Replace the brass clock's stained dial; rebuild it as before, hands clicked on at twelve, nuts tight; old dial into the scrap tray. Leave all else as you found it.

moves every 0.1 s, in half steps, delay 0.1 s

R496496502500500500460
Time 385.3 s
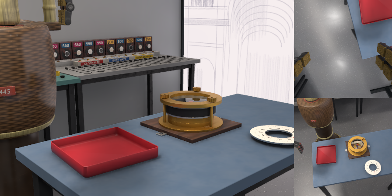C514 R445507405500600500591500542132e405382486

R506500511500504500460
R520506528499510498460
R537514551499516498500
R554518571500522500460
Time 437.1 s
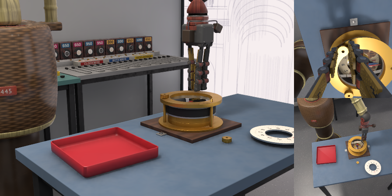C514 R535556526500600499558500419022e463408538

R497494504500378500500
R496494505500378500500
R496494505500376500500
R496494505500376500500
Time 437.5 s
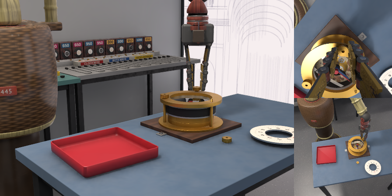C514 R535556526500600499600500506022e463408538

R496494505501376502500
R493494504501376502500
R493494504501378502500
R493494504501378502500
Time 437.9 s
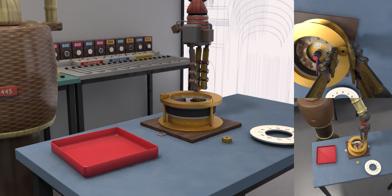C514 R535556526501600500557500582022e463408538

R493494504501376502500
R493492504499376503500
R492492502499378503500
R492492502498378501500
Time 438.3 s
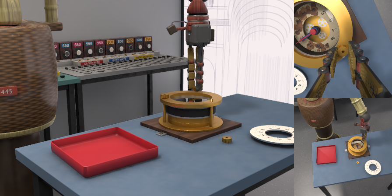C514 R535556526500600500471500596022e463408538

R492492502500376500500
R492492502500376500500
R494492501498376501500
R494492501498376501500
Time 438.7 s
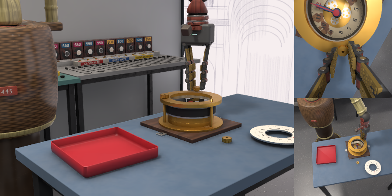C514 R535556526501600501412500547022e463408538

R494492501498378501500
R496492500498378501500
R496490500498376501500
R496490500500376500500
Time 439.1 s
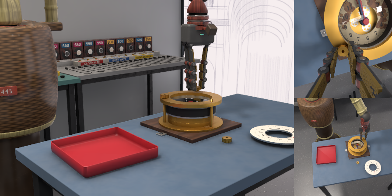C514 R535556526500600500413500450022e463408538

R496490500500386500500
R496490500500428500500
R496490500500472500500
hold
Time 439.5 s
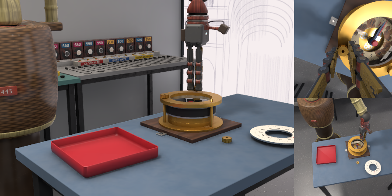C514 R535556526500600500460500408022e463408538

Re518506499
hold
hold
R496494502500500500510
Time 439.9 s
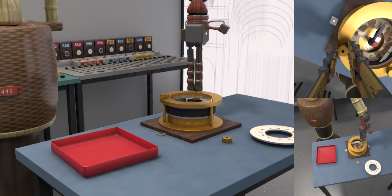C514 R535556526500600500463500407022e463408538

R496496502
hold
hold
hold
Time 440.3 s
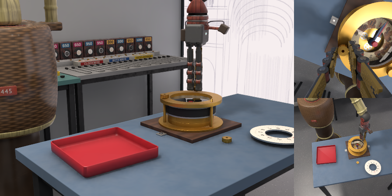C514 R534556526500600500463500407026e463408538

hold
hold
hold
hold
R497496499499548498500
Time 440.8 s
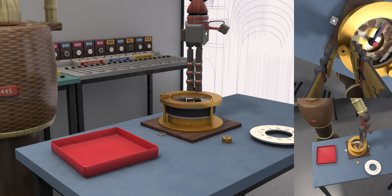C514 R535556526499600500463500407032e464408538

R497496499500594500500
R496496502500614500500
R498496501500616500500
R496496502500616500500
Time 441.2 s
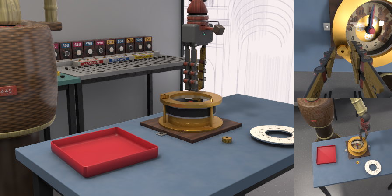C514 R535556526500600500420500440032e464408538

R496496502500616500500
R496496502500616500500
R498496501500614500500
R497496499500614500500
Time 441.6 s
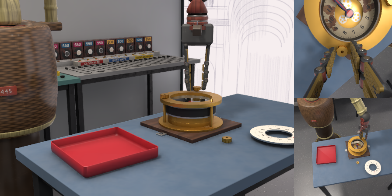C514 R534556526500600500402500520032e463408538

R497496499500616500500
R496496502500616500500
R496496502500616500500
R496496502500616500500
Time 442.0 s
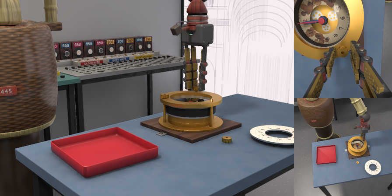C514 R535556526500600500450500587032e463408538

R498496501500616500500
R498496501500614500500
R496496500500614500500
R496496500500616500500
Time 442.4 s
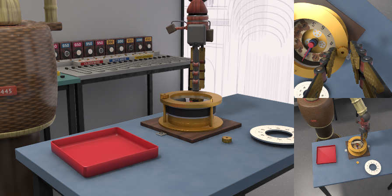C514 R535556526500600500532500595032e463408538

R496496502500616500500
R496496502500616500500
R496496502499616498500
R498496501499616498500
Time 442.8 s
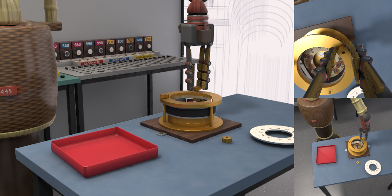C514 R535556526500600500587500549032e463408538

R496496502502614499482
R496496500502614499500
R497496499500608500500
R498496501500570500500
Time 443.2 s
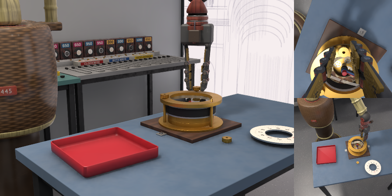C514 R535556526500600500594500467032e463408538

hold
R496496502
hold
hold
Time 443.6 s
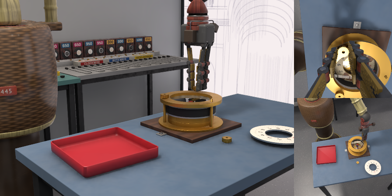C514 R535556526500600500573500432023e463408538

hold
R496494502500454500500
R496494502500408500500
R496494502500390500500
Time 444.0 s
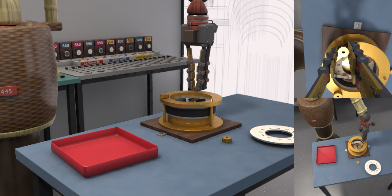C514 R535556526500600500581500441022e463408538

R496494502500388500500
R496494502500388500500
R496492502500388500500
R496492502500388500500
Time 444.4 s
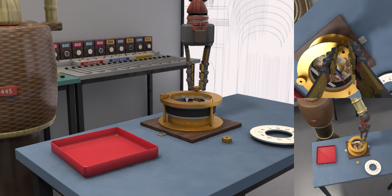C514 R535556526500600500598500518022e463408538

R496492502500388500500
R495492503500388500500
R495492503500386500500
R495492503500386500500
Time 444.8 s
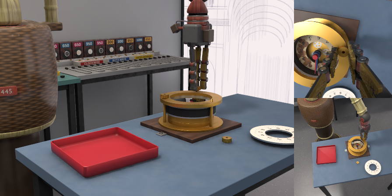C514 R535556526500600500554500584022e463408538

R495490503500388500500
R495490503500388500500
R495490503500388500500
R495490503500388500500
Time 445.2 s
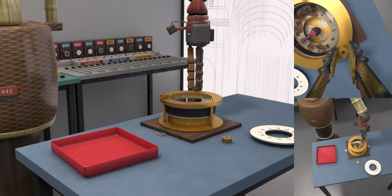C514 R535556526500600500474500597022e463408538

R493490504500388500500
R493490504500386500500
R493488504498394501500
R493488504498434501500
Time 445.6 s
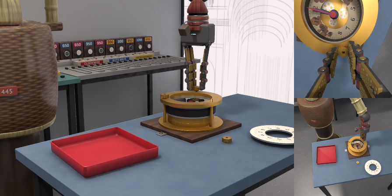C514 R535556526500600501411500546022e463408538

R493488504500474500500
Re519506497
hold
hold
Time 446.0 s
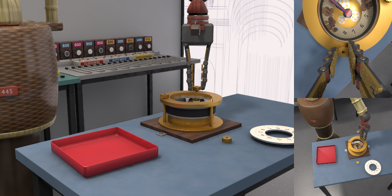C514 R535556526500600500402500518022e463408538

R492488502501464502500
R492488502501426502500
R492488502500410500500
R494488501500408500500
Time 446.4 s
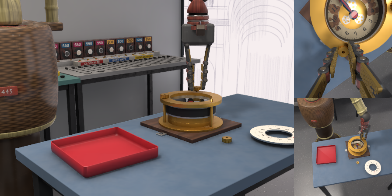C514 R535556526500600500400500492022e463407538

R494490501499406503500
R496498500499406503500
R501500502500406500500
R500500500500414500500
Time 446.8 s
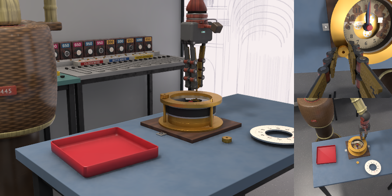C514 R534555526499600500422500437022e463407538

R498500501500446500500
R498500501500478500500
hold
hold
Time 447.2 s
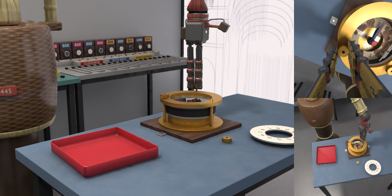C514 R535555526499600500463500407022e463408538

R496492502
R498484501500508500500
R505472509499538498500
R510466518499570498500
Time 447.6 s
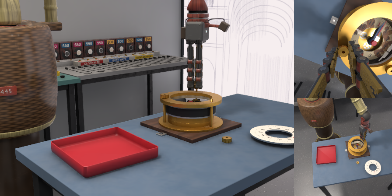C514 R535554526499600500461500408022e463407538

R517472527500590500500
R523484533500596500500
R528498539500598500500
R531504540502600499500
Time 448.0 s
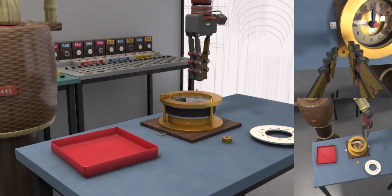C514 R538549531499600500416499445022e463406541

R525514534502600499500
R520522528499600498500
R512536523499600498500
R510542519501600497500
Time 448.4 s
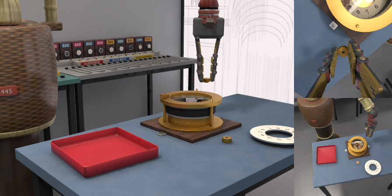C514 R544552538499600500400499506022e467411545

R507550517502600499500
R508550514500602500500
R505552509500602500500
R503550505499598498500
